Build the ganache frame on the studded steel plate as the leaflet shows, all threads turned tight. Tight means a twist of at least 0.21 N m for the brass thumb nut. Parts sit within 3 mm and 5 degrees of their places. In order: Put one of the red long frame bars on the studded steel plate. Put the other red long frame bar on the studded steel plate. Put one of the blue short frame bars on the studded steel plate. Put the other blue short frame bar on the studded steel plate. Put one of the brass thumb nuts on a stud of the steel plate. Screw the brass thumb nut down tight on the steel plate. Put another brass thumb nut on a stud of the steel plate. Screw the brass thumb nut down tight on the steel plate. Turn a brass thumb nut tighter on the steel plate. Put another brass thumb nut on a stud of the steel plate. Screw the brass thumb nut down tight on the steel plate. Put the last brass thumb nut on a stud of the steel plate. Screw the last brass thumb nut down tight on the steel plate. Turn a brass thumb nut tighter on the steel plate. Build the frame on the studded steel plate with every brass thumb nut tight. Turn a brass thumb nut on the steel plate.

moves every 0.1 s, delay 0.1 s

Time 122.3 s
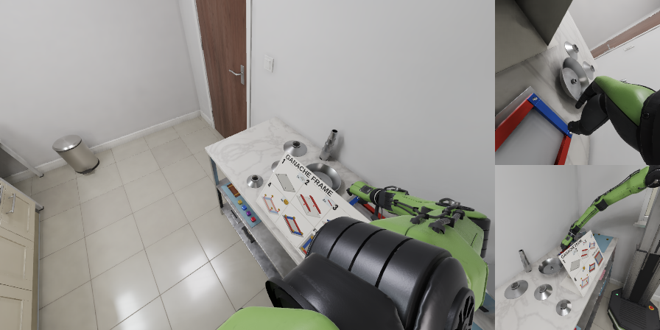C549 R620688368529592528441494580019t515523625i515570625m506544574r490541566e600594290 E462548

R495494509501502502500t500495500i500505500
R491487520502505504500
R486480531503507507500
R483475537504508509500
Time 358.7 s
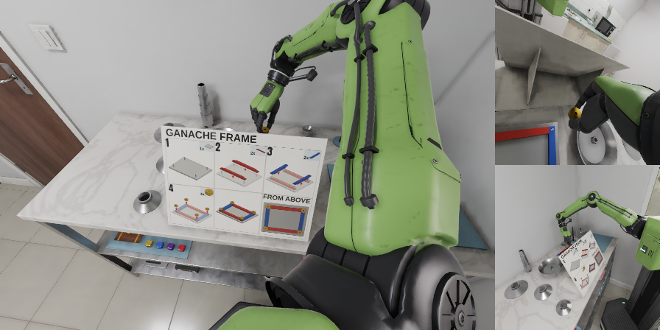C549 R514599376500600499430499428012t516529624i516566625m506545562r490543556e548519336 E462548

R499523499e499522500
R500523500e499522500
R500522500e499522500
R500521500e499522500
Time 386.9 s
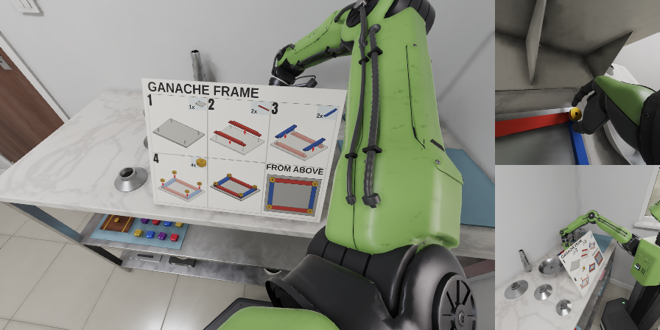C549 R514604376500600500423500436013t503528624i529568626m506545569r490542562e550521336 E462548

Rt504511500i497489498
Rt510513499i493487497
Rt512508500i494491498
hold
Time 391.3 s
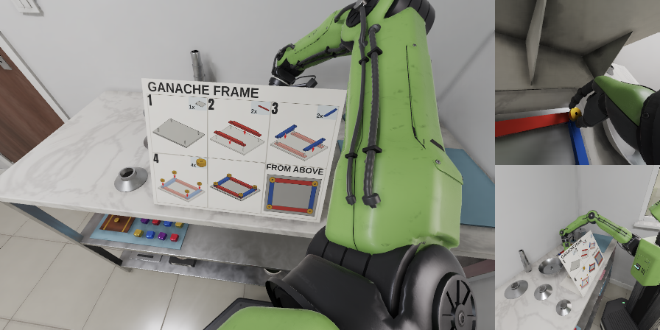C549 R514604376500600500423500436003t502535625i529560626m506545569r490542562e550521336 E462548

Rt512508497i494492496
Rt513509497i493492496
Rt513510496i493491496
Rt512511496i493490496
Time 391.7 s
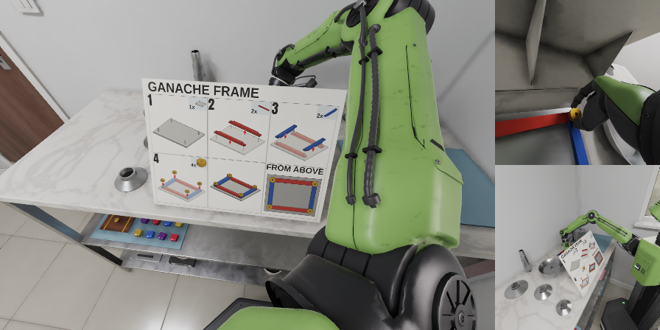C549 R514604376500600500423500436008t507531625i524564626m506545569r490542562e550521336 E462548

Rt511513496i494489496
hold
Rt504499500i497501500
Rt503496500i499504500
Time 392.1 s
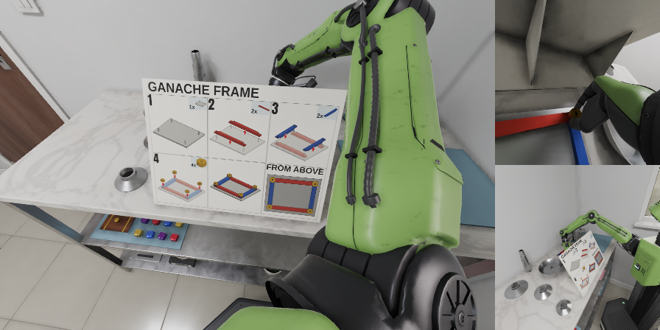C549 R514604376500600500423500436011t516529625i515566625m506545569r490542562e550521336 E462548

Rt502495500i499505500
Rt496497500i503503500
Rt488500500i510500500
Rt483505500i515495500
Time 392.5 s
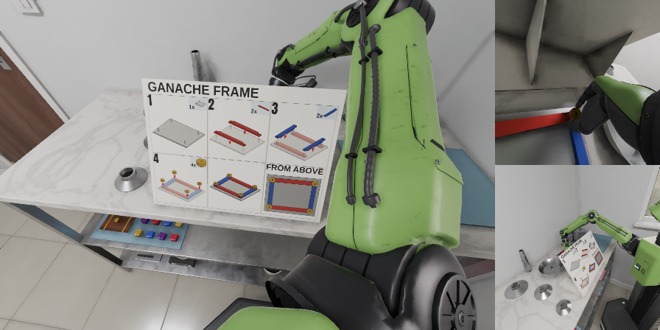C549 R514604376500600500423500436018t515525625i516571625m506545569r490542562e550521336 E462548

Rt485508500i515492500
Rt493509500i508491500
Rt502511499i499490498
Rt509513498i493487497
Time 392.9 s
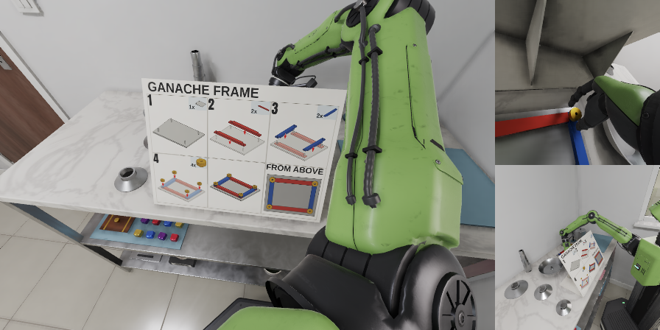C549 R514604376500600500423500436006t499532625i532562626m506545569r490542562e550521336 E462548

Rt511509499i493490497
Rt511507499
Rt511507499i494492497
Rt512508498i494492497
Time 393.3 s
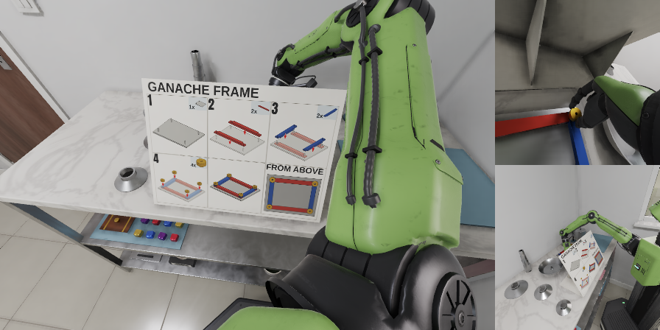C549 R514604376500600500423500436004t502534625i529560625m506545569r490542562e550521336 E462548

Rt512509497i493492496
Rt513510497i493492496
Rt513511496i493490496
Rt512512496i494489496
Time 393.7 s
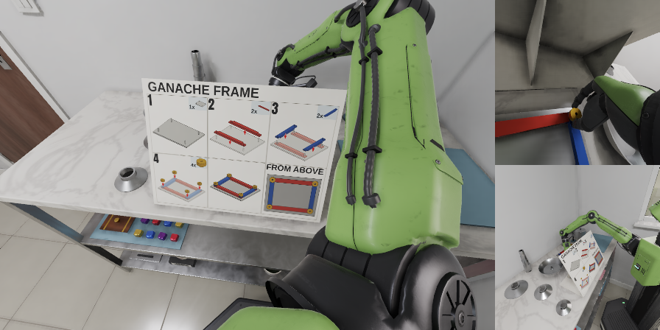C549 R514604376500600500423500436010t509530625i522565625m506545569r490542562e550521336 E462548

Rt510513496i496488497
Rt504500500i496501500
Rt502498500i498503500
Rt502495500i499505500
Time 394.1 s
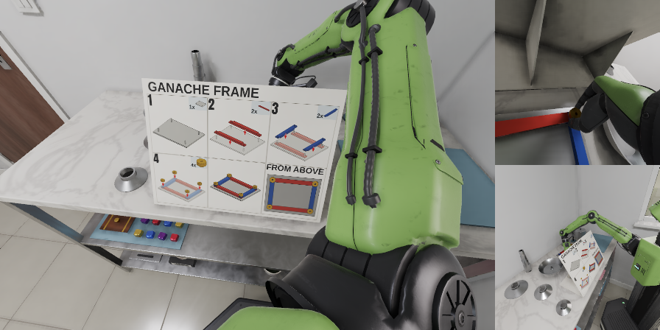C549 R514604376500600500423500436013t516529625i515567626m506545569r490542562e550521336 E462548

Rt499496500i502503500
Rt492498500i508501500
Rt485503500i514497500
Rt483508500i516493500
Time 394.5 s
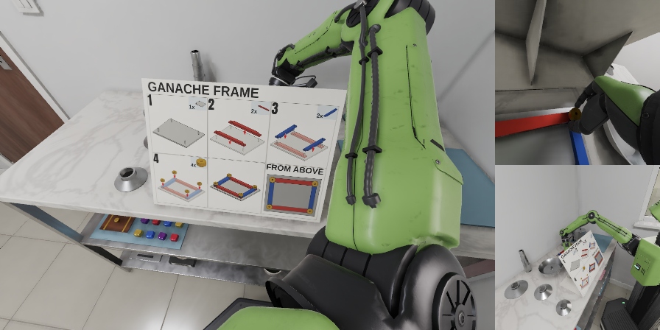C549 R514604376500600500423500436018t513525625i520570626m506545569r490542562e550521336 E462548

Rt489509499i510492499
Rt499511499i502490499
Rt507512499i495488498
Rt510512499i493487497
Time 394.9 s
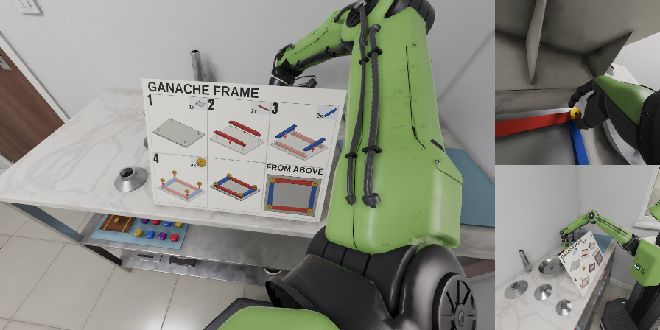C549 R514604376500600500423500436003t500534624i531561625m506545569r490542562e550521336 E462548

Rt511508500i494492498
Rt511507499i494492497
Rt512507498i494493497
Rt512508497i493492496
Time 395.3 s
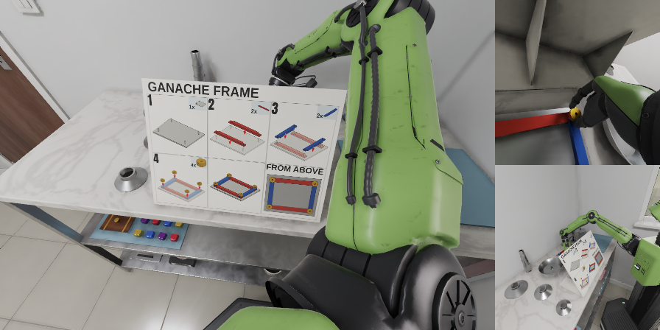C549 R514604376500600500423500436004t503534625i528561626m506545569r490542562e550521336 E462548

Rt513509497i493492496
Rt513511496i493491496
R500500500t512512496i494490496
Ri495488497
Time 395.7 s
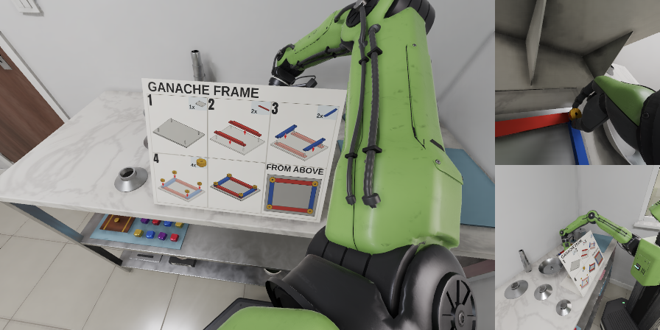C549 R514604376500600500423500436010t511530625i521565626m506545569r490542562e550521336 E462548

Rt509513496
Rt504499500i497501500
Rt502496500i498504500
Rt500495500i499505500
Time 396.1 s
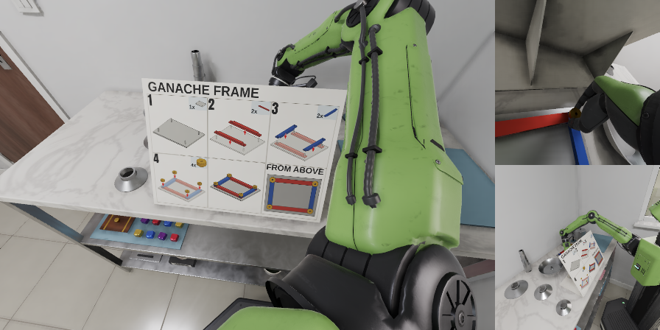C549 R514604376500600500423500436013t517528625i515567626m506545569r490542562e550521336 E462548

Rt495497500i505503500
Rt488501500i512499500
Rt483506500i516494500
Rt485508500i513492500
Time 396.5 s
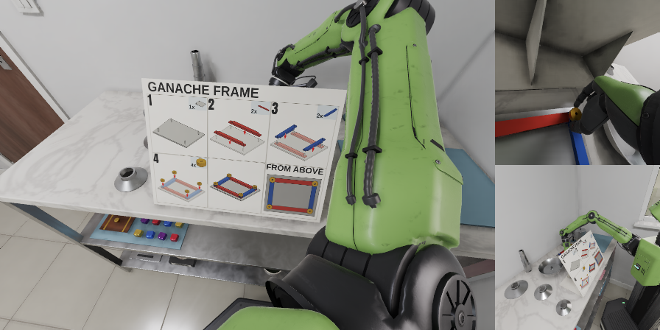C549 R514604376500600500423500436017t509526625i523570626m506545569r490542562e550521336 E462548

Rt494509499i505491499
Rt504512499i497489498
Rt510513498i493487496
Rt511508499i494491497
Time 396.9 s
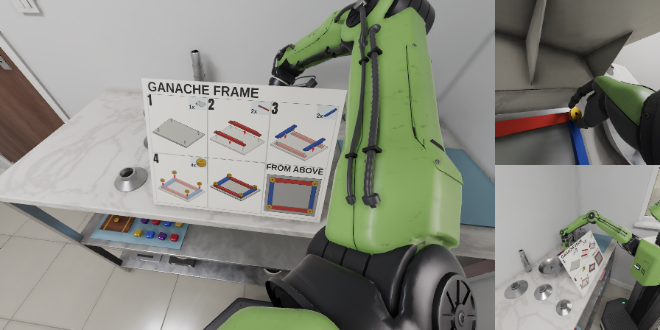C549 R514604376500600500423500436002t500535624i530560625m506545569r490542562e550521336 E462548

Rt511507499
Rt511507499i494492497
Rt512508498i494492497
Rt513509497i493492496
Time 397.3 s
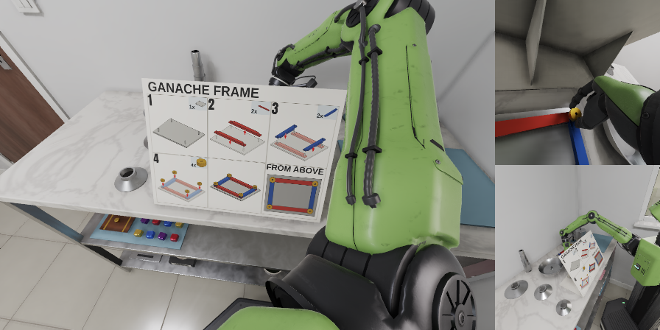C549 R514604376500600500423500436005t503533625i528561626m506545569r490542562e550521336 E462548

Rt513510497i493491496
Rt513511496i493490496
Rt512512496i494489496
Rt510513496i496488497
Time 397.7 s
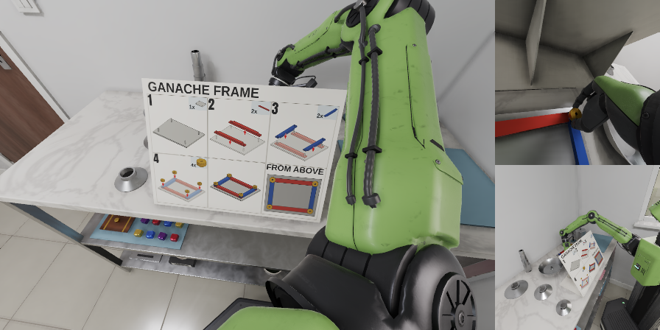C549 R514604376500600500423500436011t511530625i520565626m506545569r490542562e550521336 E462548

Rt505500500i497501500
Rt503497500i498503500
Rt502495500i499505500
Rt497496500i502503500
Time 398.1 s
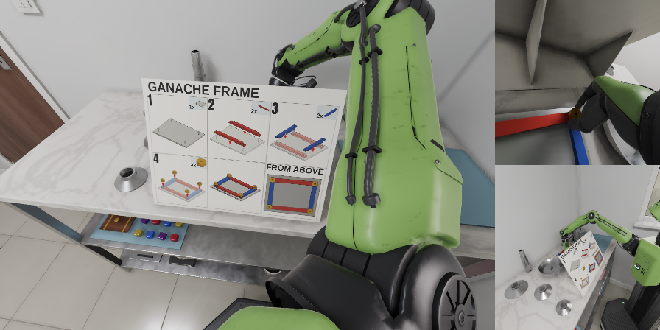C549 R514604376500600500423500436014t517527625i515569626m506545569r490542562e550521336 E462548

Rt490499500i509501500
Rt484504500i515496500
Rt483508500i515493500
Rt491509499i509492499
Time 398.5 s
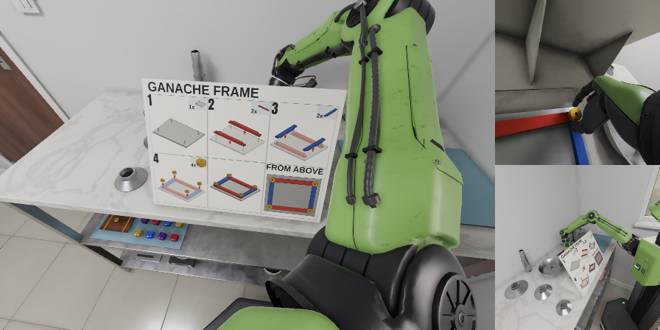C549 R514604376500600500423500436015t505527625i526569626m506545569r490542562e550521336 E462548

Rt500511499i500490498
Rt509513498i494487497
Rt510512499i493487497
Rt511507499i495492498
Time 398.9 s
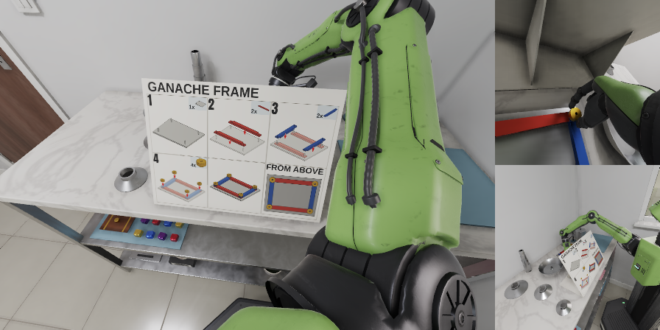C549 R514604376500600500423500436002t501536624i530559625m506545569r490542562e550521336 E462548

Rt511507499i494492497
Rt512507498
Rt513508498i493492497
Rt513509497i493492496
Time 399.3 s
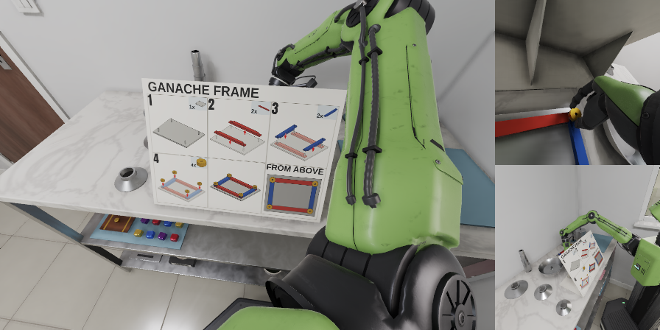C549 R514604376500600500423500436005t504533624i527561625m506545569r490542562e550521336 E462548

Rt513510497i492491497
Rt512512496i493490496
Rt511513496
hold
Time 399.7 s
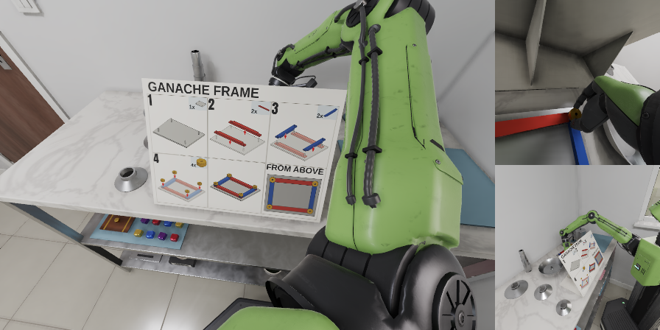C549 R514604376500600500423500436011t513529625i517566626m506545569r490542562e550521336 E462548

Rt503498500i498502500
R500500500t502495500i498505500
Rt500495500i500505500
Rt494498500i506502500
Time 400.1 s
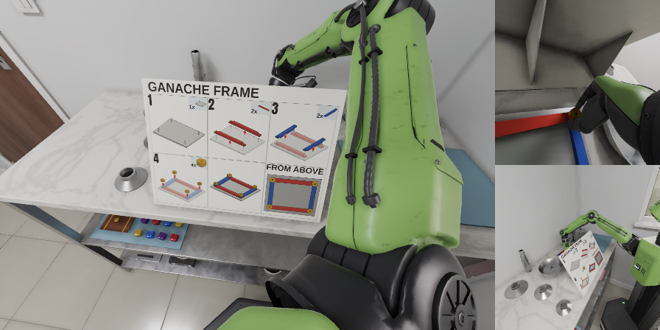C549 R514604376500600500423500436016t517526625i515569626m506545569r490542562e550521336 E462548

Rt486502500i513498500
Rt483507500i516493500
Rt487509500i512492500
Rt497510499i504491499
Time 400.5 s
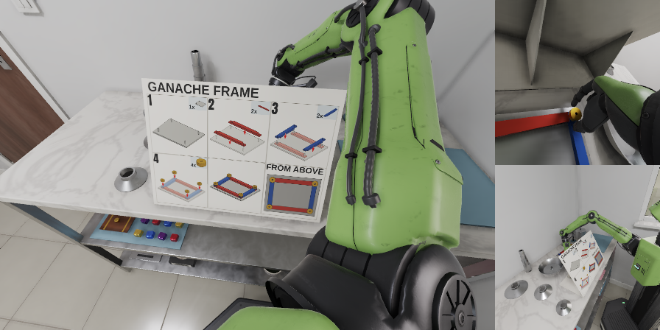C549 R514604376500600500423500436013t502528625i529567626m506545569r490542562e550521336 E462548

Rt506512499i496489498
Rt510513498i493487497
Rt511508500i494491498
Rt511507499i494492497
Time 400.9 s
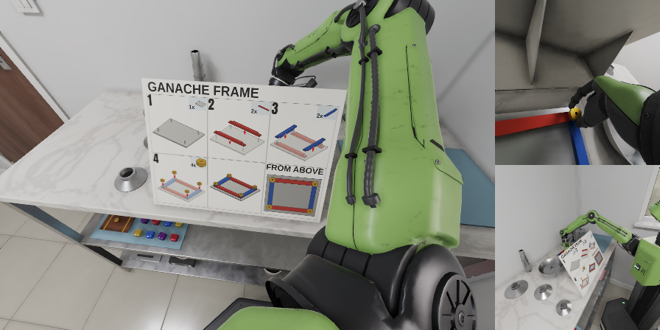C549 R514604376500600500423500436001t501536624i530559625m506545569r490542562e550521336 E462548

Rt512507499
Rt512508497i493492496
Rt513509497i493492496
Rt513510496i493491496
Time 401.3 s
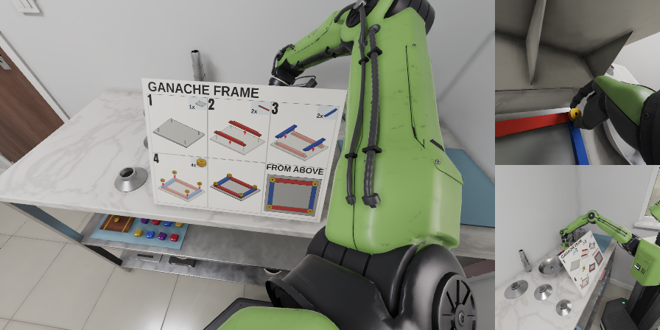C549 R514604376500600500423500436007t505532625i526563626m506545569r490542562e550521336 E462548

Rt512511496i493490496
Rt511513496
Ri496488497
Rt504499500i497501500
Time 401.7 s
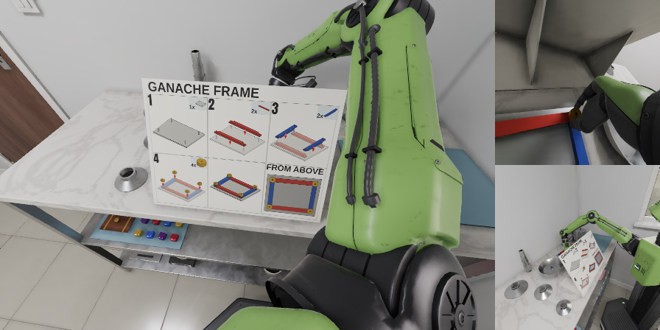C549 R514604376500600500423500436011t514529625i517566625m506545569r490542562e550521336 E462548

Rt502496500i498504500
Rt501495500i499505500
Rt497497500i504503500
Rt489500500i511500500
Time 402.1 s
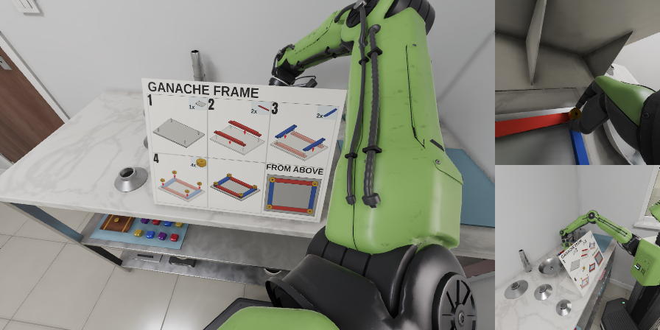C549 R514604376500600500423500436017t517525625i514570626m506545569r490542562e550521336 E462548

Rt484505500i516495500
Rt484508500i515492500
Rt492509499i507491499
Rt502511499i498489498
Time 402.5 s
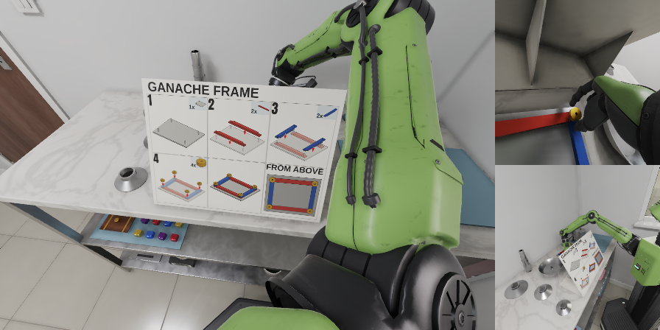C549 R514604376500600500423500436011t500530625i532565626m506545569r490542562e550521336 E462548

Rt509513498i493487497
Rt512508500
Ri494492498
Rt511507499
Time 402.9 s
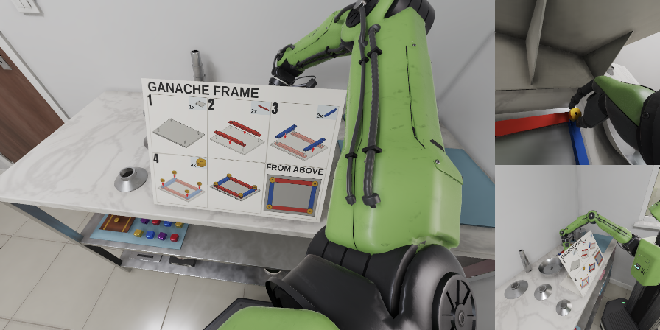C549 R514604376500600500423500436002t502535625i530559625m506545569r490542562e550521336 E462548

Rt511508498i493493497
Rt512509497i493492496
Rt513510497i493492496
Rt513511496i493490496
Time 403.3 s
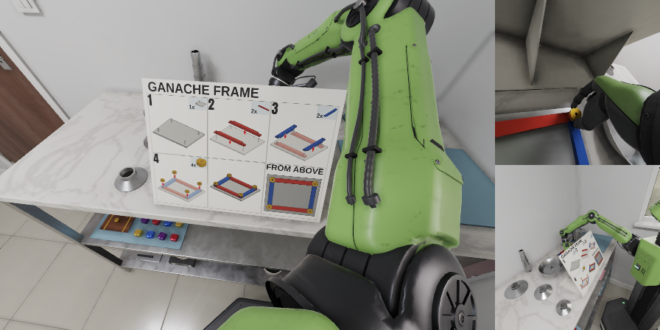C549 R514604376500600500423500436008t506531625i524563626m506545569r490542562e550521336 E462548

Rt512512496i494489496
Rt510513496
R500500500t505500500i496501500
Rt503498499i498503500
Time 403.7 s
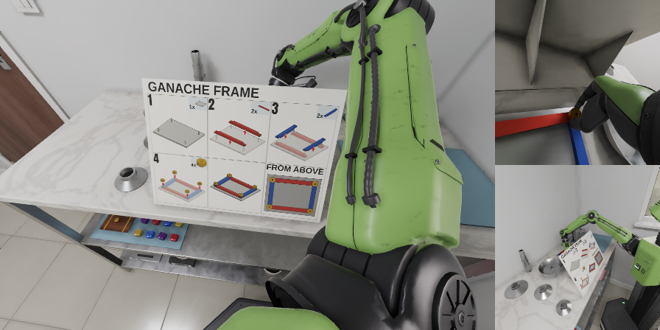C549 R514604376500600500423500436011t515529625i516566625m506545569r490542562e550521336 E462548

Rt502495499i498505500
Rt499496500i501504500
Rt492498500i508501500
Rt485503500i514497500
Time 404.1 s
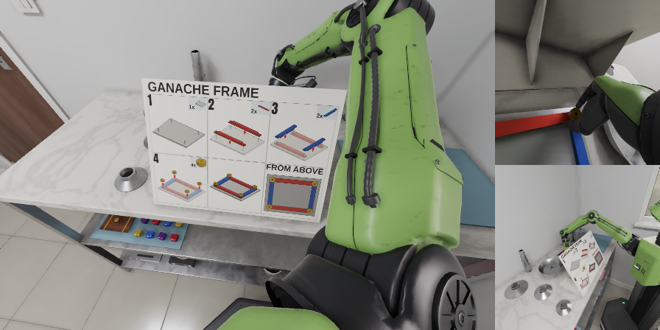C549 R514604376500600500423500436018t517525624i515571626m506545569r490542562e550521336 E462548

Rt483508500i516493500
Rt489509500i511492500
Rt498510500i502490499
Rt507512499i495488498
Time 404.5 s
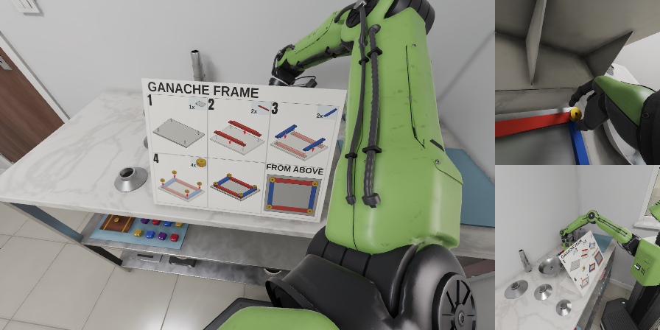C549 R514604376500600500423500436008t499532625i532564626m506545569r490542562e550521336 E462548

Rt510513498i492487496
Rt511508499i494492497
hold
Rt511507499
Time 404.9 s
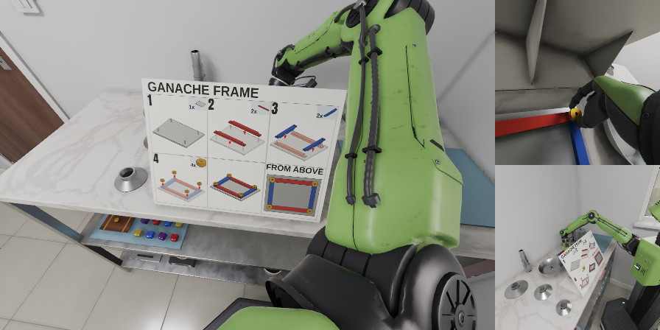C549 R514604376500600500423500436003t502535624i529560625m506545569r490542562e550521336 E462548

Rt511508498i495492497
Rt511509498i494492497
Rt511509498
Rt511510497i495491496
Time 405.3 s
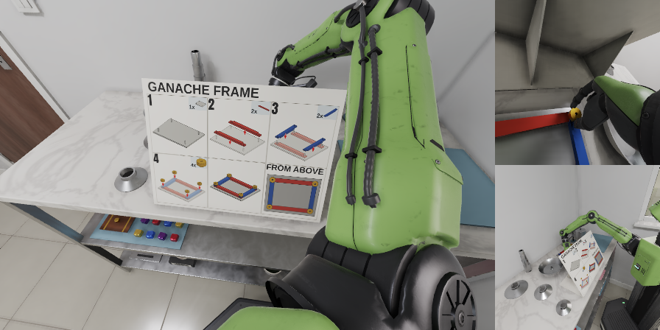C549 R514604376500600500423500436007t505532625i525563626m506545569r490542562e550521336 E462548

Rt510511497i495490496
R500500500
Rt501499500i499502500
Rt499496500i502505500
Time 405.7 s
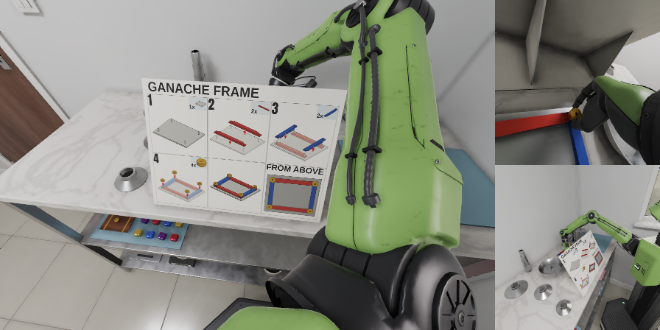C549 R514604376500600500423500436010t510530625i521565625m506545569r490542562e550521336 E462548

Rt498496500
Rt496498500i505502500
Rt492502500i507498500
Rt491506500i509495500
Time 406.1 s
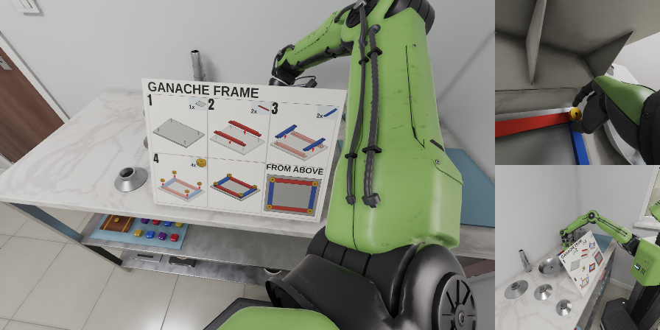C549 R514604376500600500423500436016t507526625i525569625m506545569r490542562e550521336 E462548

Rt492507499i507494500
Rt499508499i502493499
Rt505510499i496490498
Rt510512499i493487497
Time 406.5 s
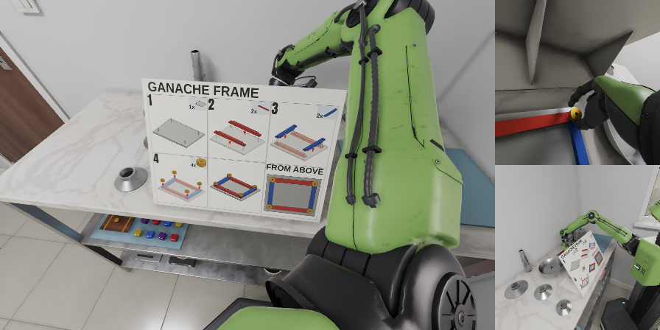C549 R514604376500600500423500436004t499534624i532562625m506545569r490542562e550521336 E462548

Rt511508500i493491498
Ri495492498
hold
Ri496492497
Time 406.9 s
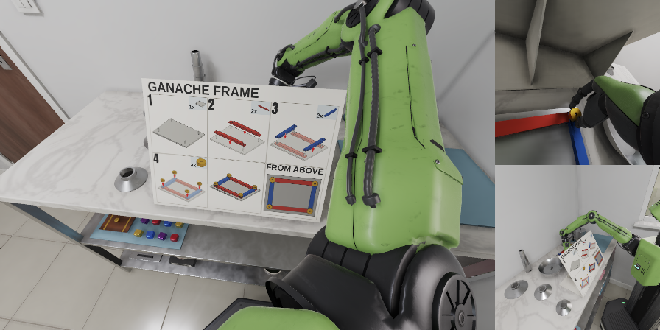C549 R514604376500600500423500436003t502534625i529560626m506545569r490542562e550521336 E462548

Rt510508499
hold
hold
hold
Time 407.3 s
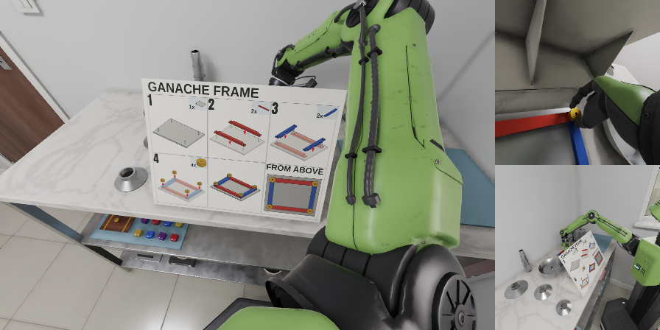C549 R514604376500600500423500436005t504533625i528561625m506545569r490542562e550521336 E462548

Ri496491497
Rt507512498i496490497
Rt503506498i499495498
Rt498500499i503502499
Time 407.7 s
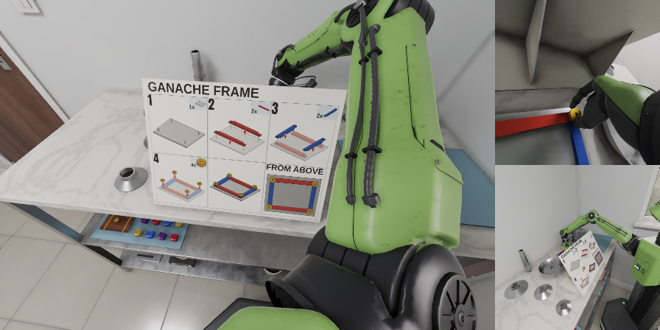C549 R514604376500600500423500436005t503533625i528561626m506545569r490542562e550521336 E462548

Rt496497500i503504500
Rt500495500i500506500
Rt506494500i494507501
Rt512494500i488506500
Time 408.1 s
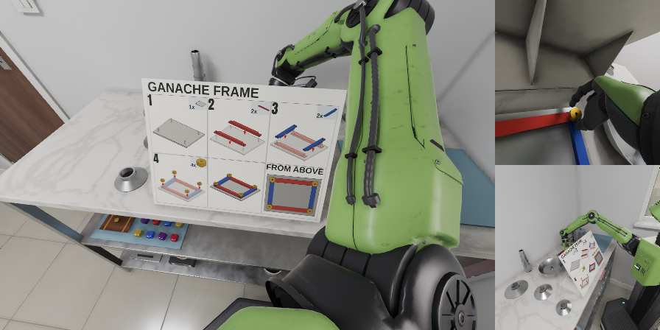C549 R514604376500600500423500436011t501530625i530566625m506545569r490542562e550521336 E462548

Rt513495500i488504500
Rt499500500i501499500
Rt502498500i497500500m500499504r500499503
Rt502498500i496500500m500499505r500499504
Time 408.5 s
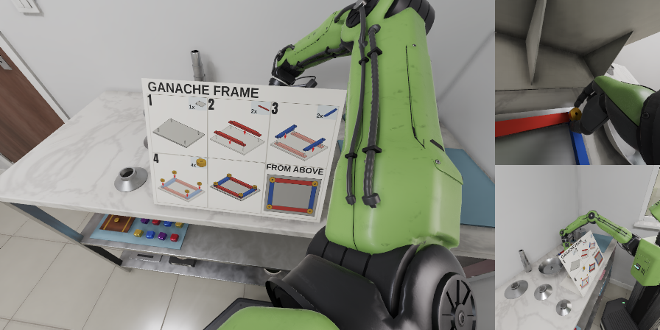C549 R514604376500600500423500436017t511525625i521570626m506545569r490542562e550521336 E462548

Rt505506500
Ri497496500
Ri499495500
Rt501501500i500494500
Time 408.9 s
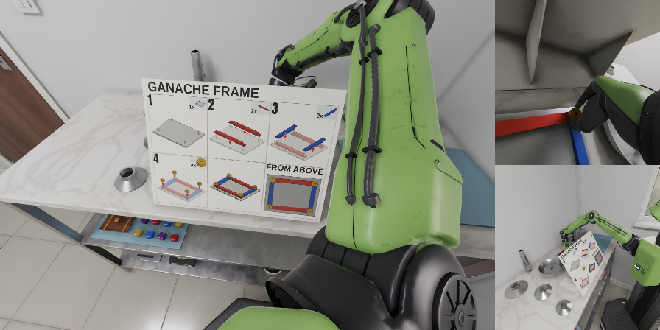C549 R514604376500600500423500436013t514528625i515569626m506544574r490541566e550521336 E462548

Rt500504499i500497499
Rt501508498i501493498m500500499r500500499
Rt501513496i501490497m500500497r500500497
Rt502514496i502488497
Rm500500497r500500497
Rm500500497r500500497
